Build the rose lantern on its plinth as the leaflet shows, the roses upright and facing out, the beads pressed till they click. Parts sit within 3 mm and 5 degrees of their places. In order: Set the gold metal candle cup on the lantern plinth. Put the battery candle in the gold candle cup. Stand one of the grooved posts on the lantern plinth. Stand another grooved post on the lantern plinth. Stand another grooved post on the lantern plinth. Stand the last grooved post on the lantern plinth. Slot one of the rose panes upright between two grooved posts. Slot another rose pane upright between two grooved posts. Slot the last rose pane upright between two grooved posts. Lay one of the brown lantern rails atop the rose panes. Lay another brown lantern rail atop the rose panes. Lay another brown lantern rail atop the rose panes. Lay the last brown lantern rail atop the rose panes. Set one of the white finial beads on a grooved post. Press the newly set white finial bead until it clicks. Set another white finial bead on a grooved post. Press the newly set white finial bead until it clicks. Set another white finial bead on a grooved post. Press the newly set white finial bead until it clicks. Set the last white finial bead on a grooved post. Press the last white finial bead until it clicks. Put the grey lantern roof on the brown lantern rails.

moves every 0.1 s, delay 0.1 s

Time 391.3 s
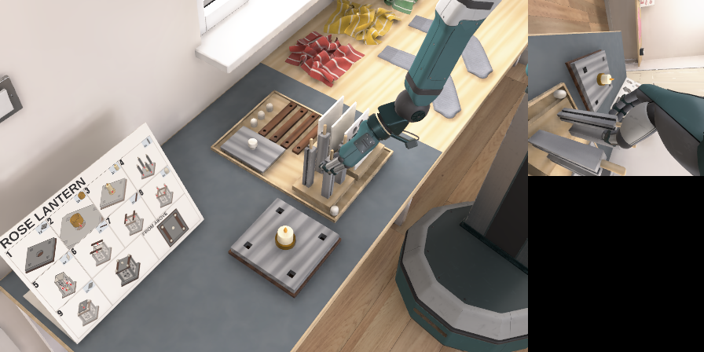C550 R541760478450577539439500421025t515526624i523566625m507566625e608633488

R500502500t500504500i500495500m500495500
Rt500504500i500495500m500495500
Rt500501500i500499500m500499500
Rt501505499i500498499m500499499
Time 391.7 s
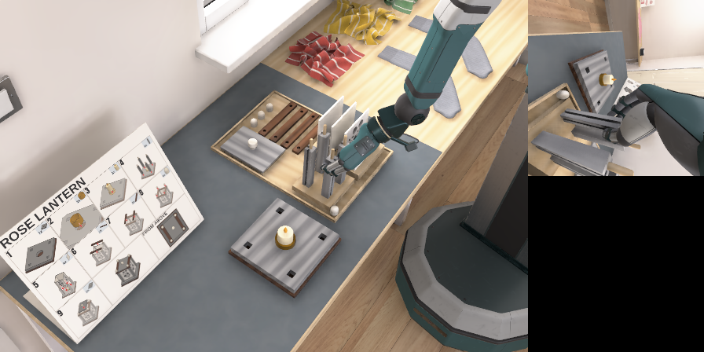C550 R541761478450577539439500421020t515528625i524562626m507562626e608634488

Rt501510497i499496498m500497498
Rt501512497i499494498m499495498
Rt501511497
Rt501511497i499493498m500494498
hold
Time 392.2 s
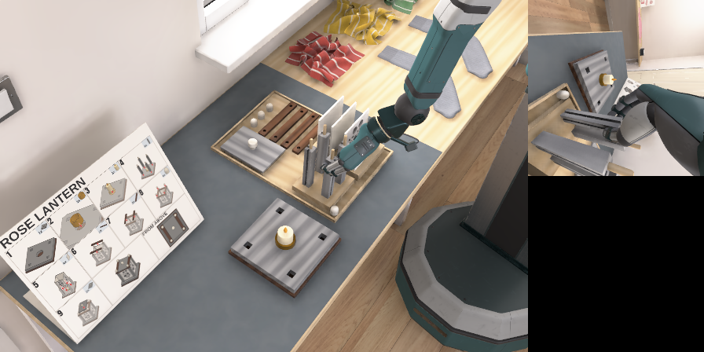C550 R541761478450577539439500421017t515530624i523562625m506562625e608634488

R500498500t501510497i500494498m500495498
R500493500t501508498i500495499m499496499
R500485500t500507499i500496499m499497499
R500471500t500506499i499497499
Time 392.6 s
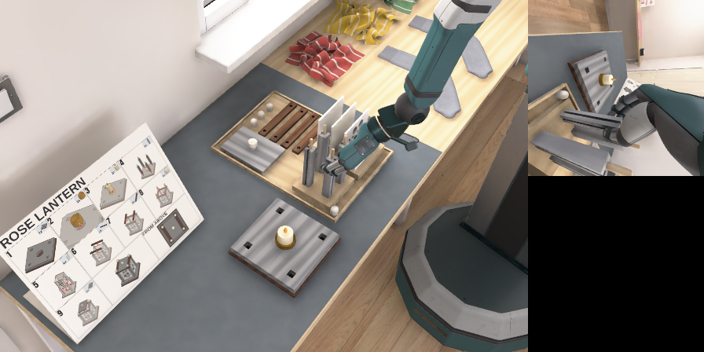C550 R541759478450577539439500421018t515529624i524562625m506562625e609631488

R500458500t500505499m500498499
R500448500
R500444501t500505499
R499443502t501504499i500498500
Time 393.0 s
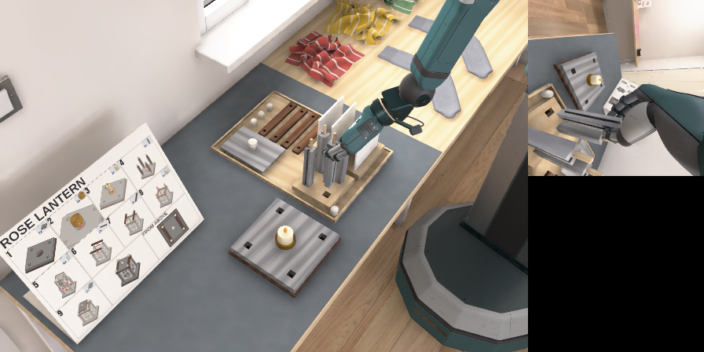C550 R541741477450577539439500421018t515529624i524562625m506562625e620616490

R497444504
R491449513500503500500
R484457525500505500500t500504499m500499499
R476472537500508500500
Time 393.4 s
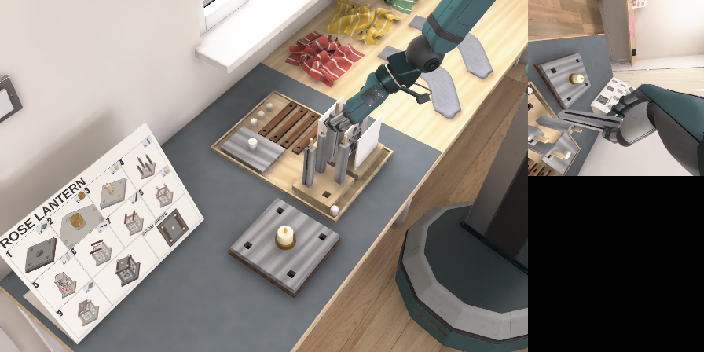C550 R539719481450577540437500422019t516528624i524562626m506562625e633604495

R471487544500509500500m500499500
R468496548500510500500
R468499549500509500500
R468500550500509500500m500498499
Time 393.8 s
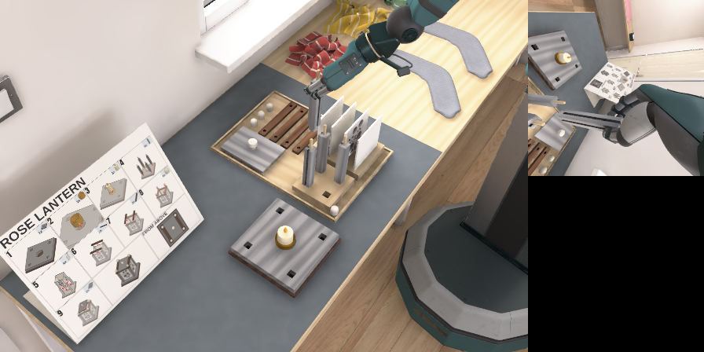C550 R527713499456577546427500431019t515529624i524562626m506563626e628607501

R469501549500509500500
R469505547500508500500
R471510544500507501500
R478519535500505501500
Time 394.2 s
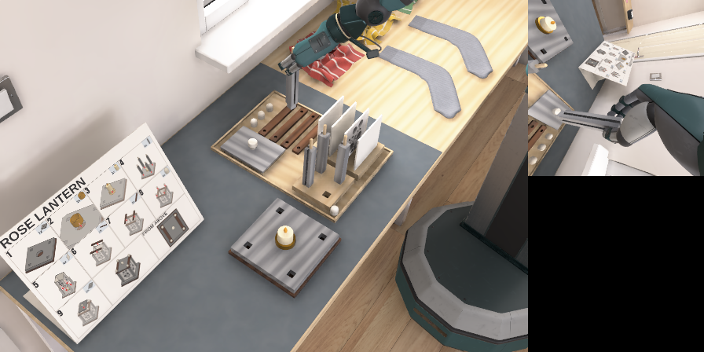C550 R514715518463578551420500441019t515529624i524562626m506562625e620615508

R485527525500504501500
R492533514
R496536507
R499538502
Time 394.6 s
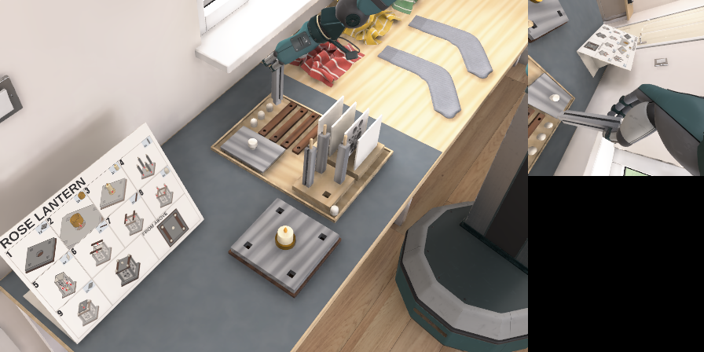C550 R508726527465578552417500445019t515529624i524562626m506562625e612625511

R500538500
R501538499500500500500
R500536499
R500529499
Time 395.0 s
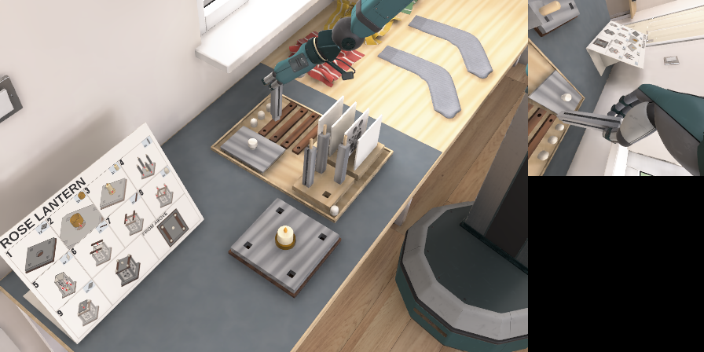C550 R508742528465578553416500445019t515529624i524562626m506562625e606635512

R500520499
R500509500
hold
hold
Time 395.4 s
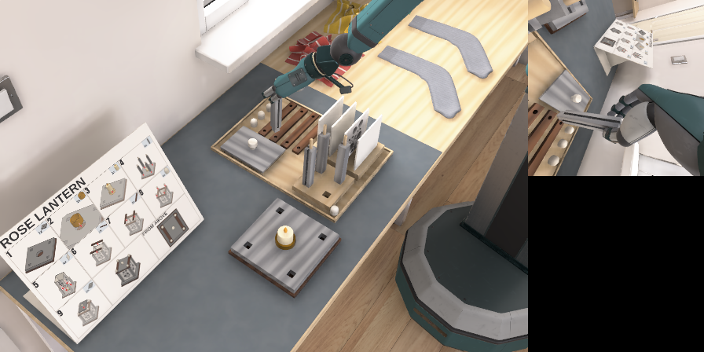C550 R508750528465578553416500445019t515529624i524562626m506562625e604639512

hold
B503500504
B512500517
R500500499 B524501536
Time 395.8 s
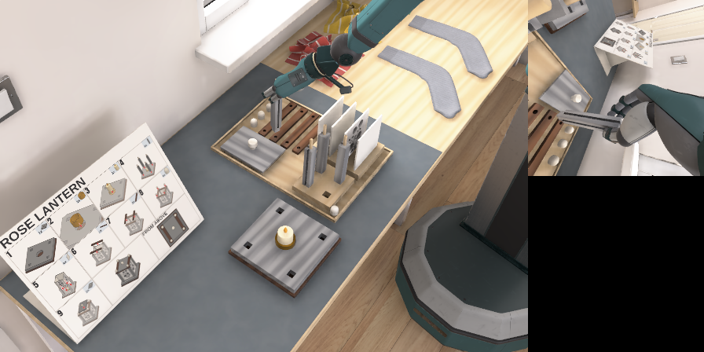C550 R507749527465578552417499445019t515529624i524562626m506562625e603639511

R499501496 B536502557
B544503571
R500500498 B548504576
B548504576
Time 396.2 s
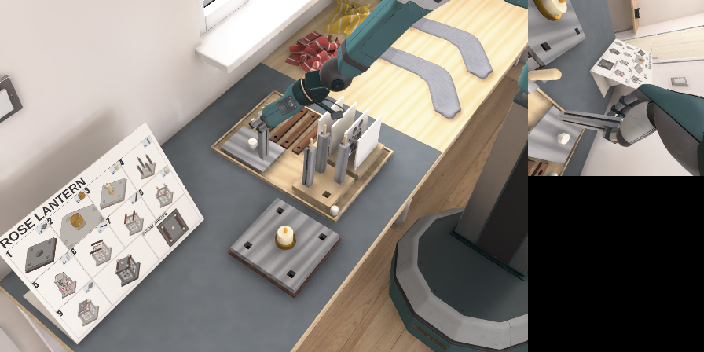C550 R497750489458578547425500433019t515529624i524562626m506562625e593638483

B544504569
B536504556
B525503539
R501498503 B512502519
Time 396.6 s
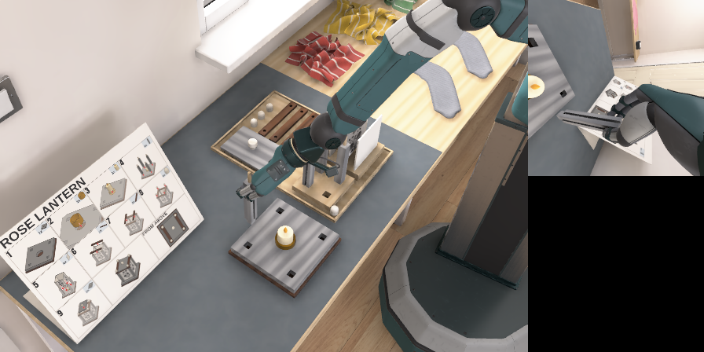C550 R492750442450578539438500421019t515529624i524562626m506562625e589638457

hold
R500499503
hold
hold
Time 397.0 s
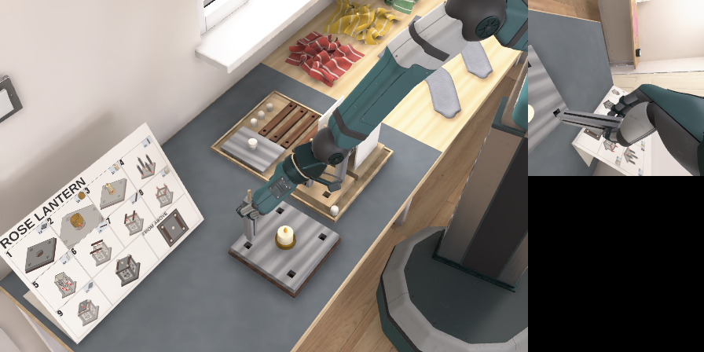C550 R492749439450578538440500420019t515529624i524562626m506562625e589638456

hold
hold
hold
hold
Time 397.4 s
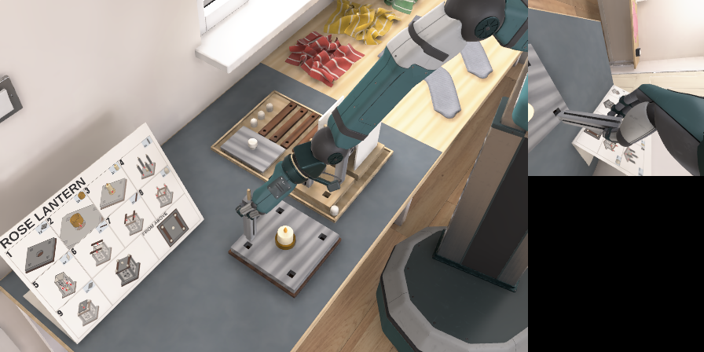C550 R492750439450578538440500420019t515529624i524562626m506562625e588638456

R497501497 B500500500
R495502496
R495506496499500499500
R497508497
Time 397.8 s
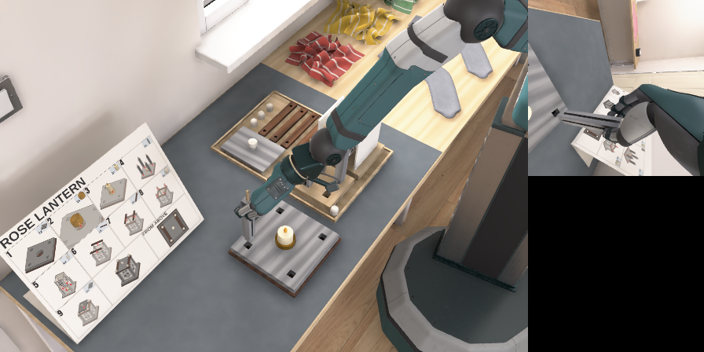C550 R491750438450578538440500420019t515529624i524562626m506562625e588640456

R499507499
R500505500
R500503500
hold
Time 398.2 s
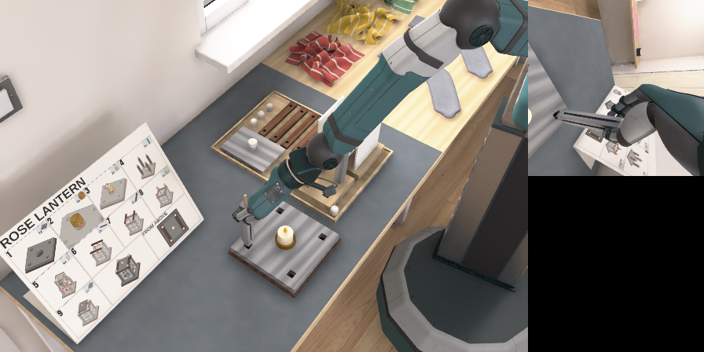C550 R490753437450578538439500420019t515529624i524562626m506562625e587643455

hold
hold
R500502500
R500504499501499500500
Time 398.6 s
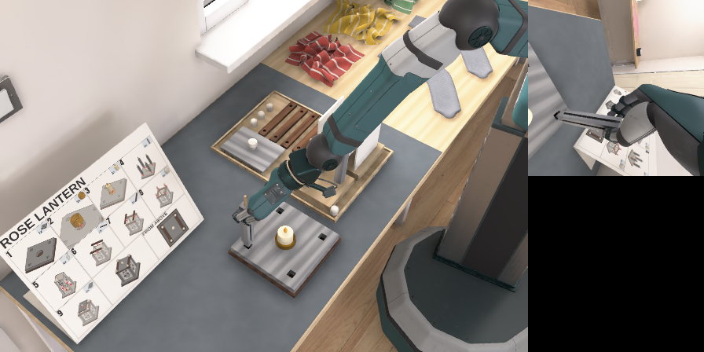C550 R490754437450578537439500420019t515529624i524562626m506562625e587643455

R500506499
R501507500
R501508500
R500509500
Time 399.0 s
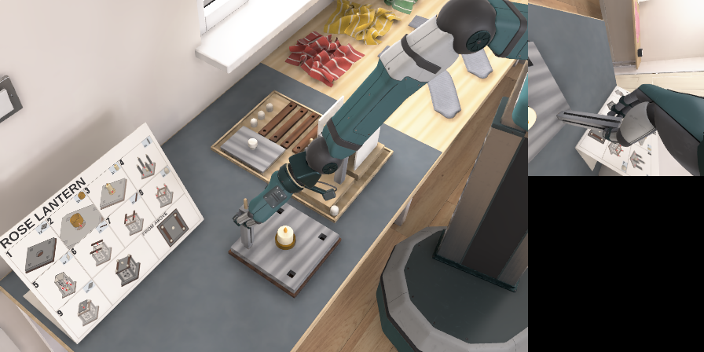C550 R491756437450578538440500420019t515529624i524562626m506562625e586645455

R500508500
R500507500
hold
hold
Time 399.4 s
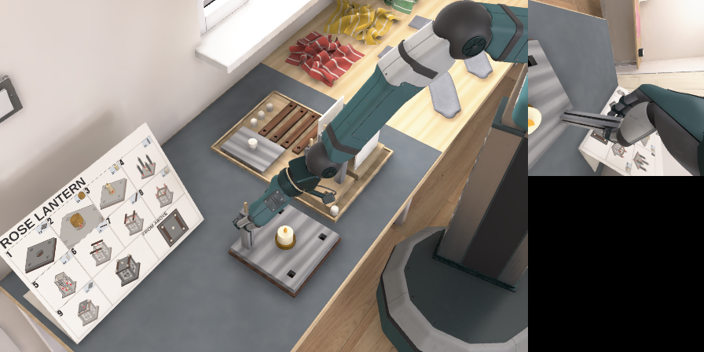C550 R490759437450578538440500420019t515529624i524562626m506562625e585647455

hold
R500501500t500503499m500499500
Rt500501500i500499500
Rt500499500i500501500m500501500
Rt500497500i500504500m500503500
Rt500495500i500506500m500506500
Rt500494500i500508500m500507500
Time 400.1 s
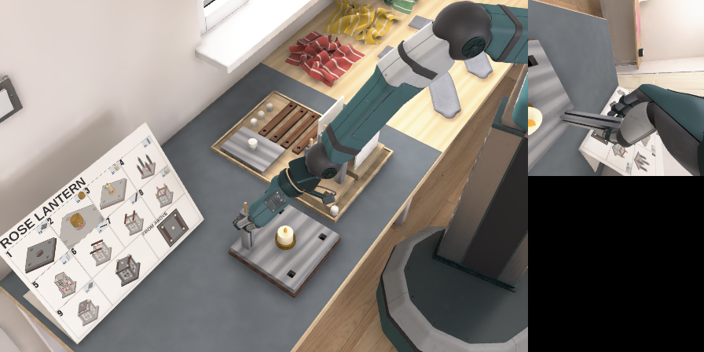C550 R490760437450578538440500420023t515526624i524564626m506564625e585647455

Rt500498500i500505500
hold
hold
hold
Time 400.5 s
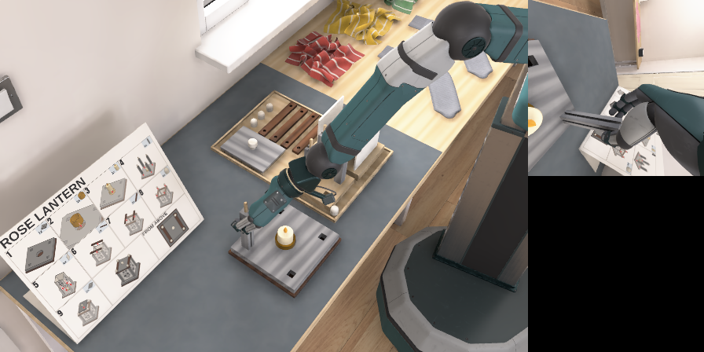C550 R490760437450578538440500420032t515523624i524570626m507570625e585647455

R500493500
R500484500
R501471501
R503460502502499498500
